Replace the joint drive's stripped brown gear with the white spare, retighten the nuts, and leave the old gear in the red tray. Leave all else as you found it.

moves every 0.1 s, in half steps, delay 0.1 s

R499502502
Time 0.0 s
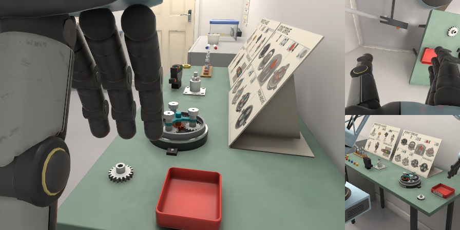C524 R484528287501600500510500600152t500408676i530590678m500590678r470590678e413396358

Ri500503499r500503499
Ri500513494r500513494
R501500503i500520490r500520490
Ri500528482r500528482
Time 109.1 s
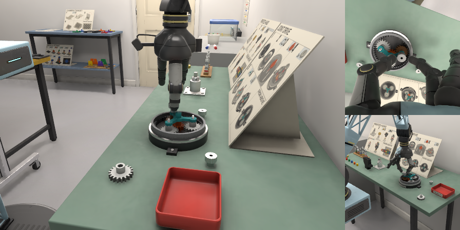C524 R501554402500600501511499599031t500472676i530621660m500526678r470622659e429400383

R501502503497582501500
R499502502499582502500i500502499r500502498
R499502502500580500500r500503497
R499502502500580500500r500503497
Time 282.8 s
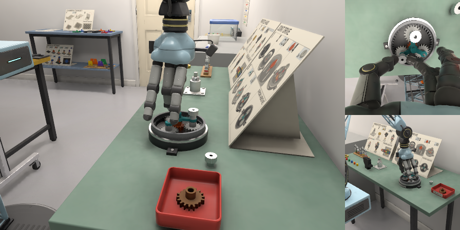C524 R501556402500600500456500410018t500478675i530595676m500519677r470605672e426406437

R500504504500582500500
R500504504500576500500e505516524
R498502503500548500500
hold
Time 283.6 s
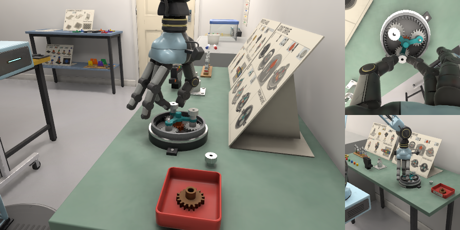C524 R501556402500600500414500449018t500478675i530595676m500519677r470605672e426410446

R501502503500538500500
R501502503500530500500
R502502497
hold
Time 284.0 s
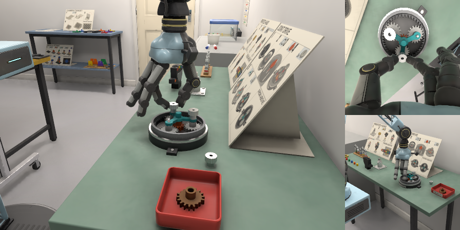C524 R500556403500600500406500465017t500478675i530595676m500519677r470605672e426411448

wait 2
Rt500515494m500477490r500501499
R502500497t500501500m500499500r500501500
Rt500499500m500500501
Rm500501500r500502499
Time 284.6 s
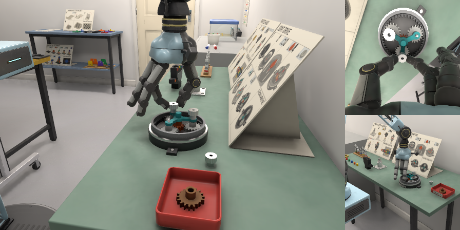C524 R500556403500600500406500465021t500476675i530595676m500521678r470605672e426411448

Rt500500499
Rt500500499m500500499r500499501
Rt500496499i500502499m500504499r500501500
Rt500493500i500515492m500507499r500509493
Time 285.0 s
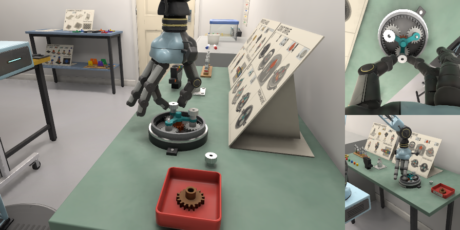C524 R501556402500600500406500465025t500474675i530595676m500522677r470605672e426411448

Rt500492501i500520489m500508500r500509494
Rt500495501i500520488m500505501r500512491
R501492503t500499501i500516489m500502501r500512491
R502480501500498500500i500511491r500510492
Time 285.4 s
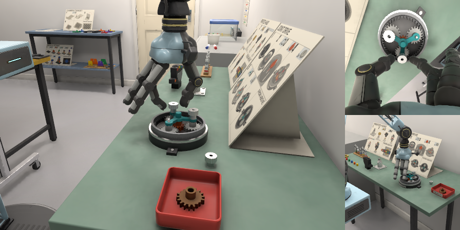C524 R501555402500600500406500465038t500468675i530617664m500529678r470618663e425411448

R504470493500488500500
R508466482499474502500r500503497
R516476468500454500500i500502498
R524490456500436500500r500502498
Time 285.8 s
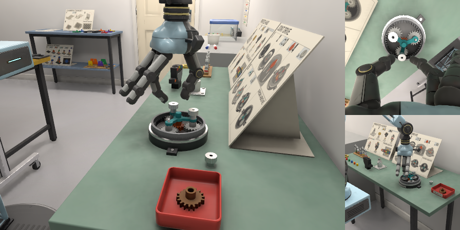C524 R502549398500600500415500448037t500469676i530624658m500529678r470622659e424407443

R526498448500424500500r500504496
R526498448500422500500
R526498448500422500500
R526500448502424501500
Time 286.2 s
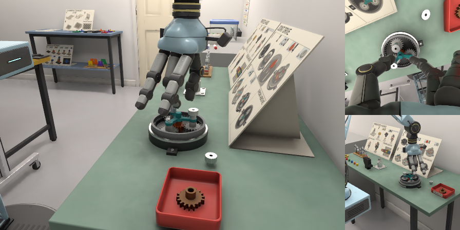C524 R507548388500600500450500413037t500469676i530624657m500529678r470622659e428405433

R528502449502424501500r500503497
R525502450501422498500
R522506455501422498500e522500427
R519512460500424500500
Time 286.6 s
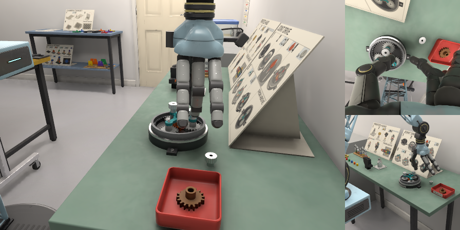C524 R513548375500600500513500401037t500469676i530625657m500529678r470621660e434405416

R517518466500424500500
R516522468500424500500
R515522470501422498500r500503497
R515524474501422498500
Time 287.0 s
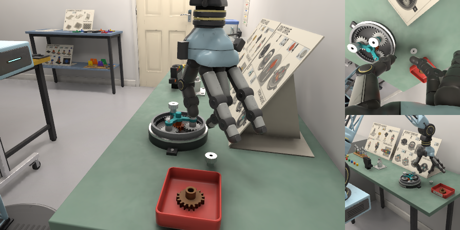C524 R517552368500600500565500424037t500469676i530625657m500529678r470621660e438407405

R513524473502424501500
R513524473500424500500r500503497
R512524475501430498500
R510520478501438498500
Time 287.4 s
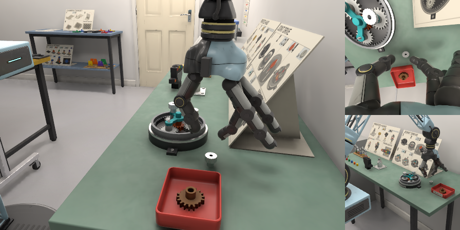C524 R519557363500600500593500464037t500469676i530625657m500529678r470620661e441409397

R507514483500454500500r500503497
R505510491500472500500
R503506499500486500500r500503497
Rr500506494
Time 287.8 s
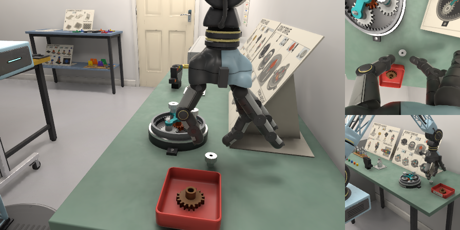C524 R521559359500600500600500494037t500469676i530625657m500529678r470618663e442410389

Rr500507494
hold
Rr500503497
Rr500503497
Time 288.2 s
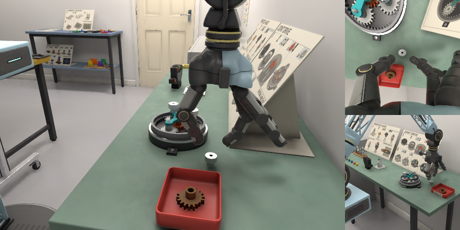C524 R521559359500600500600500494037t500469676i530625657m500529678r470623659e442410389

hold
Rr500505496
R499504502
R501514503
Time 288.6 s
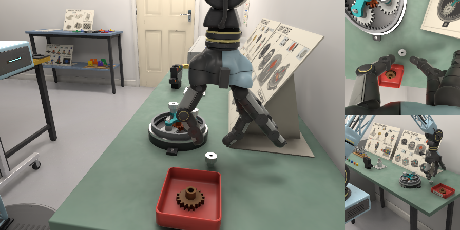C524 R521559359500600500600500494037t500469676i530625657m500529678r470624658e442410389

R501526503r500501499
R501540503
R501546503
R498540503
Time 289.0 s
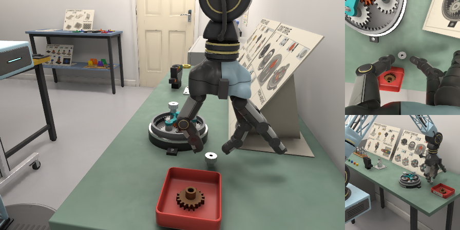C524 R521566359500600500600500494037t500469676i530625657m500529678r470625657e446414389

R501526503
R499514502
hold
hold
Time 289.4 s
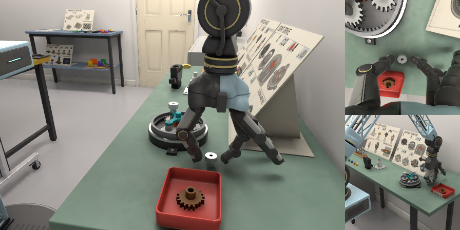C524 R521570359500600500600500494037t500469676i530625657m500529678r470625657e448416388

hold
Rt500503500m500497500
R501502503t500505500m500494500
Rm500496500
Rt500505500m500496500
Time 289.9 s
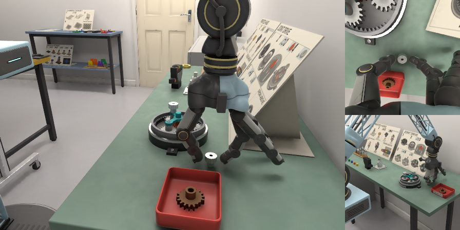C524 R521570359500600500600500494031t500472676i530625657m500526678r470625657e448416388

Rt500505500m500496500
Rt500505500m500496500
Rt500503499m500496499
Rt500516494i500496504m500475490r500497503
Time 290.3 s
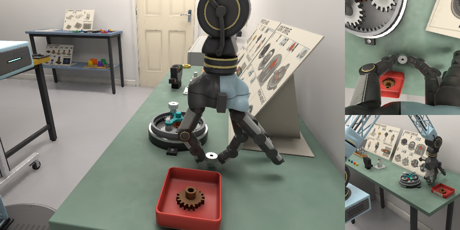C524 R521570359500600500600500494023t500476676i530625657m500523678r470625657e448416388

Rt500529486i500493506m500457476r500493506
Rt500532483i500493506m500453471r500493506
R501496503t500531485i500492506m500455474r500492506
R501484503t500528487i500492506m500458476r500492506
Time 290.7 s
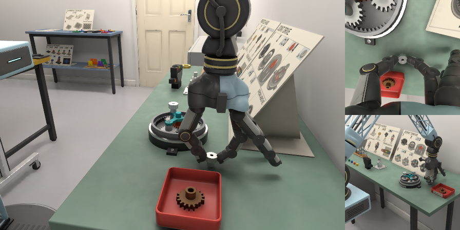C524 R521570359500600500600500494018t500479674i530618662m500520677r470619662e447416388

R498462503t500527488i500492506m500458477r500492506
R492438509i500492505m500459478r500492505
R487420518500494500500t500526488i500492505r500492505
R480418526500482500500i500492505m500460478r500493504
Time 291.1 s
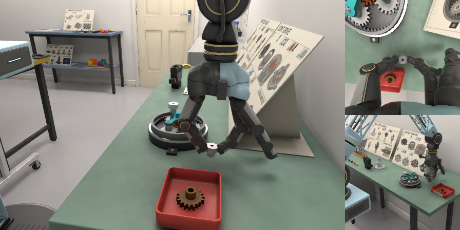C524 R520560361500600500600500495018t500479674i530608669m500520677r470609669e440409390

R477434528500464500500t500525489i500492505m500460479r500492504e449458489
R476460530500440500500r500493504
R478484529499424502500m500461479r500494503
R479496525501418503500r500495502
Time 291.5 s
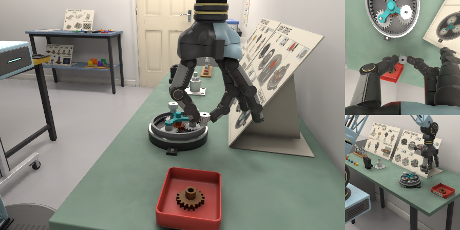C524 R515548366501600500596499528018t500479675i530600674m500520677r470600674e431401389

R480500526502418501500
R478500526502418501500r500497501
R479500527500418500500
R480500526500420500500
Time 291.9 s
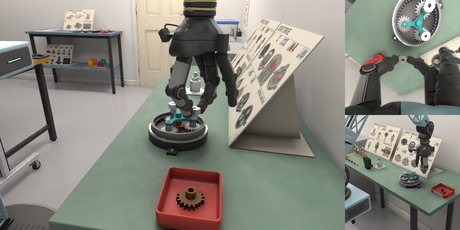C524 R510547371500600500562500578018t500479675i530600675m500520677r470596676e427399384

R480500526500420500500
R480502526500418500500
R480502526502418501500
R480500526502420501500
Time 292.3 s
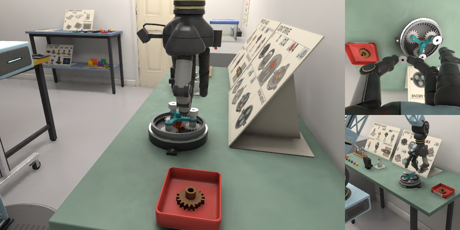C524 R506547376500600500506500600018t500479675i530600675m500520677r470595676e424397379

R479500525500420500500
R479500527500418500500
R479500527500418500500e483494467
R479502525500418500500e483494467
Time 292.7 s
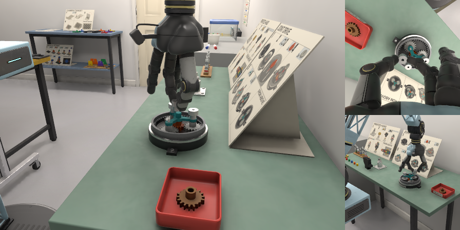C524 R501547381500600500448500586018t500479675i530600675m500520677r470595676e421396375

R481508524502428501500e488500465
R486520520502446501500
R493528512500466500500
R496526507500484500500
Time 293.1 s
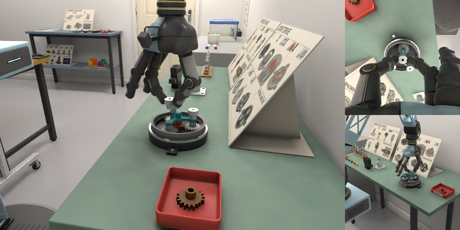C524 R498548385500600500416500555018t500479675i530600675m500520677r470595676e421396373

R500520504
hold
hold
hold
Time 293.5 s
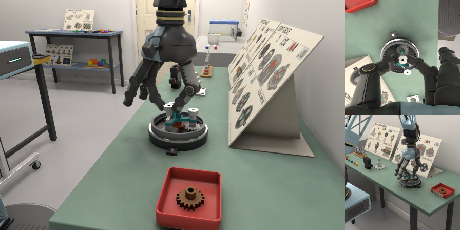C524 R498552386500600500413499549018t500479675i530600675m500520677r470595676e423398372

R499502502
hold
hold
hold
R502508501500500504500
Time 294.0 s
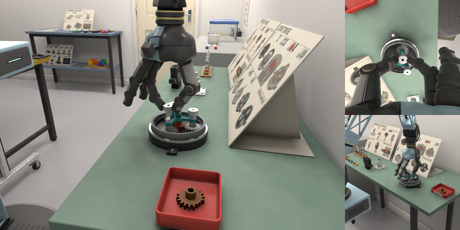C524 R498552386500600500413500549018t500479675i530600675m500520677r470595676e423398372

R500514500500500507500
R502518501
R501516503501500503500
R501514503499500502500
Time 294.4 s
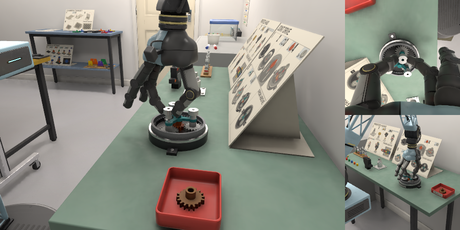C524 R498555385496600501413496549018t500479675i530600675m500520677r470595676e426400371

R502512501
hold
R499504502500502500500
R499502502500504500500
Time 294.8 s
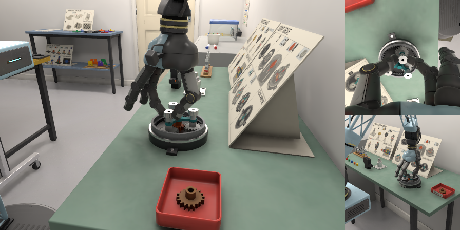C524 R498556385496600500413496549018t500479675i530600675m500520677r470595676e428401371

R499502502500512500500
R500502500500538500500
R500502500499566502500
R498502499499580502500
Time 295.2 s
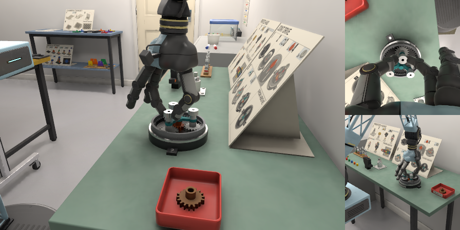C524 R498556385496600501424496565018t500479675i530600675m500520677r470595676e427401372

R498504499500584500500
R497502501498584499500
R497502501499584502500
R497504501499582502500
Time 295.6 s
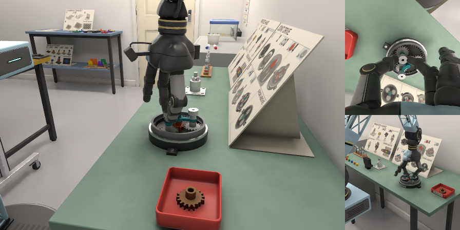C524 R498556385498600504483496598018t500479675i530600675m500520677r470595676e427399379

R497504501499582502500
R497502501499584502500t500524490m500461480
R498504503500584500500
R498504503498582499500
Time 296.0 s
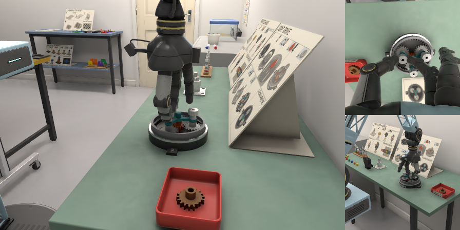C524 R498556385500600505542496591018t500479675i530600675m500520677r470595676e426398386

R498504503497582501500t500523490m500462480
R498504503499584502500m500463481
R498504503500584500500t500522491m500464482
R500504504500582500500e498498527
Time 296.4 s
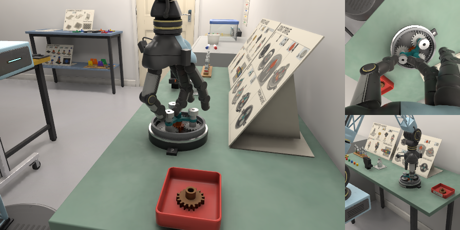C524 R498556385503600504587496550018t500479675i530600675m500520677r470595676e426397394

R500504504499582502500
R499504506497582501500
R499504506497582501500t500521491m500465483
R499504506498582499500
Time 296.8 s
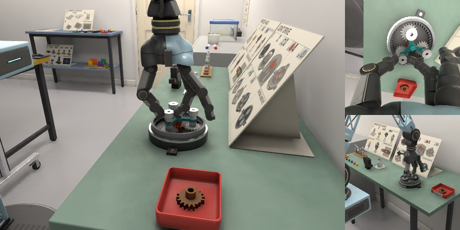C524 R497556385504600502600496499018t500479675i530600675m500520677r470595676e426397401

R499504506500582500500
R499504506499582502500
R501504505499582502500m500466483
R501504505497582501500t500520492
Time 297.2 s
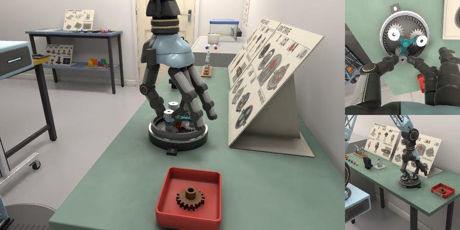C524 R497556386504600499577496436018t500479675i530600675m500520677r470595676e426398413

R501504505498582499500
R501504505498582499500
R501504505499582502500
R501504505499582502500
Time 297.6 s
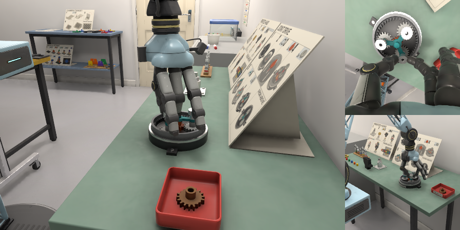C524 R497556386504600497533496406018t500479675i530600675m500520677r470595676e426400421

R501504505498582499500
R501504505498582499500
R502504504499582502500
R502504504499582502500e516526535
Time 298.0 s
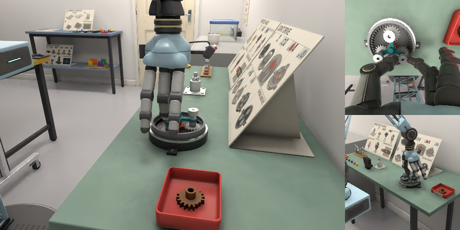C524 R498556386501600496473497404018t500479675i530600675m500520677r470595676e427404431

R501504503498582499500
R501504503498582499500
R501504503499582502500
R502504501499582502500
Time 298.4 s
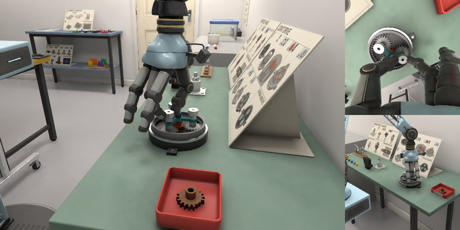C524 R498556386498600497418497443018t500479675i530600675m500520677r470595676e429412444

R502504501497576501500
R499504502498548499500
R499504502500518500500
Rm500467484
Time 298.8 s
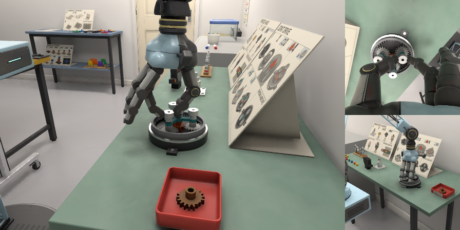C524 R498556386497600498403497477018t500478675i530600675m500520677r470595676e430416449

hold
Rt500515494m500475489
Rt500505498m500491497
R499502502499496502500t500499500m500500501
R499500502499494502500m500501500
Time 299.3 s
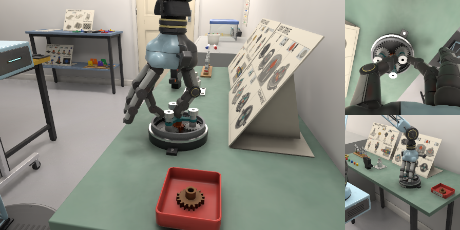C524 R498556386497600497403496476020t500477675i530600675m500521678r470595676e430416449

R501498503500488500500
R501496503501460498500t500500499m500501499
R499496502503432499500t500498499m500502499
R500496500503418499500t500497500m500503500
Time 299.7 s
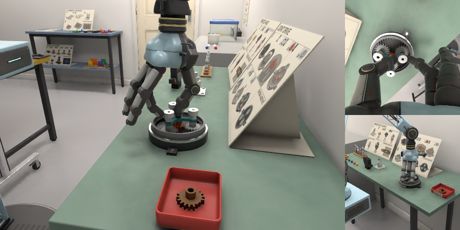C524 R498555386498600497410497457024t500476675i530600675m500523678r470595676e430414447

R500498500503416499500t500497500m500502500e498464432
R499500502504416498500i500505497r500505497
R499502502504418500500i500514491m500501500r500516491
R500502500504418500500t500498501i500515491r500517491
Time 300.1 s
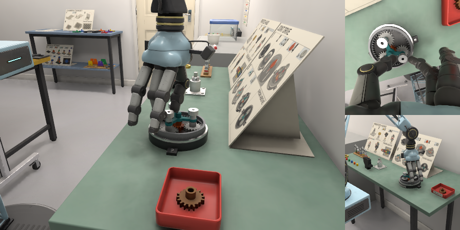C524 R498555386500600499459499409029t500473675i530604672m500525678r470600673e428406434

R501500503504416500500i500515490r500521487
R499500502503416499500i500513490m500501501r500515489
R499500502502418501500r500511491
R501502503500418500500i500506495
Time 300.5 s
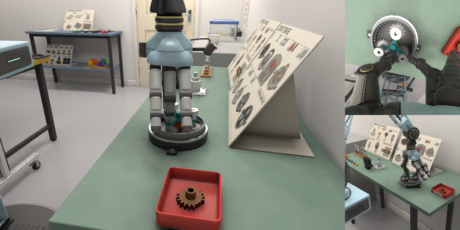C524 R498555386500600500520500402032t500471676i530621660m500526678r470621660e427401423

R501502503500418500500e500488444
R499502502502418501500r500502499
R501502503502418501500
R502502501500418500500i500501499
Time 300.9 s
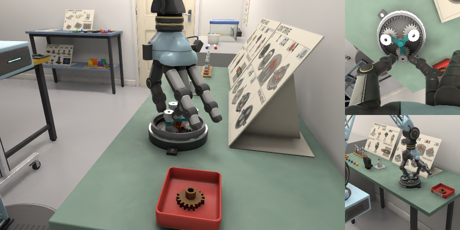C524 R498555386500600500573500432032t500471676i530624658m500527678r470625657e427399415

R501502503500416500500
R501500503502416501500
R500500500502418501500
R500502500500418500500
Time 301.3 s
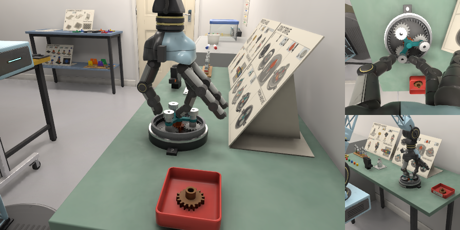C524 R498554386500600500599500487032t500471676i530625657m500527678r470625657e426398407

R501502503500418500500e497494450
R501502503502418501500
R499502502502418501500
R499502502500418500500
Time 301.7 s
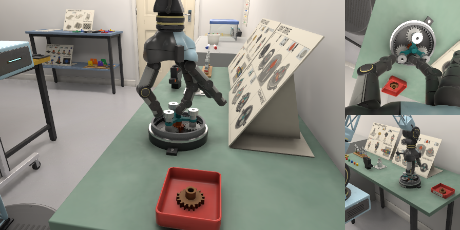C524 R498555386500600500588500547032t500471676i530625657m500527678r470625657e426397399

R501502503501416498500
R501502503502416501500
R500502500502418501500
R499502502500418500500e493498452
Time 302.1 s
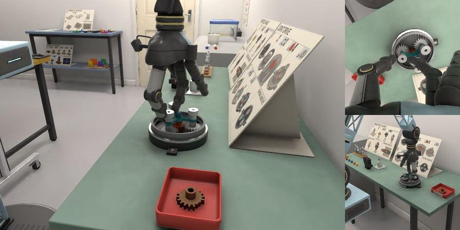C524 R498555385500600500544500590032t500471676i530625657m500527678r470625657e426397391

R499502502501418498500
R499502502500418500500
R499502502500418500500
R501502503500418500500
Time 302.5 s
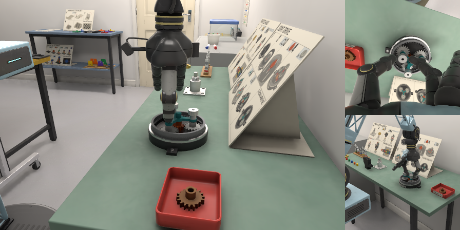C524 R497555385500600500492500600032t500471676i530625657m500526678r470625657e425397387

R501502503500416500500
R501502503500416500500
R501504503502418501500
R501506503502418501500e496506447
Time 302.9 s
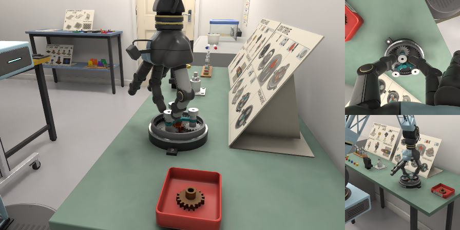C524 R497554386500600500430500571032t500471676i530625657m500526678r470625657e425398377

R501510503501424498500
R500508504501452498500
R499504502500482500500
hold
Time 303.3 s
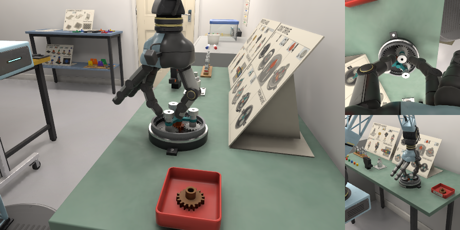C524 R497555385500600500408500540032t500471676i530625657m500526678r470625657e425399373

hold
R501502503500502500500t500502500m500497500
R501502503500504500500t500505500m500494500
R501502503500506500500t500505500
R501504503500512500500t500505500m500495500
